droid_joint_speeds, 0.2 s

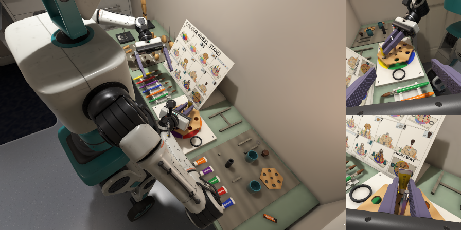R joints 17 52 -77 132 -38 -60 -97, 407 -114 83, 86 28 -42, 31 -95 -1, 22. L joints 60 57 -77 97 136 -64 91, 384 97 165, -25 -85 -47, -96 29 0, 128. Torso joints 373. Base. Camera -13 -482 787, 38 44 -82, 77 -63 2

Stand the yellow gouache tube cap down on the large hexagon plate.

[-0.06, -0.04, -0.02, -0.16, -0.13, 0.09, 0.11, 0.91, 0.00, 0.00, 0.00, 0.00, 0.00, 0.00, 0.00, 0.00, 0.000, 0.000, 0.000, 0.00]
